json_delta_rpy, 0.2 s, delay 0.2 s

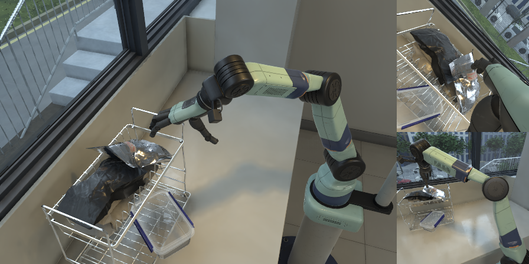R 504 374 1281, 3 0 -100, 99 16 3, 96, tips 15 -36 106, 21 130 107, 4 131 108, -13 131 104, -31 124 84. Camera 258 963 1892, 24 -70 -67, -95 -32 -1

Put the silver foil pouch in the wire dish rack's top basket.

{"done": true}
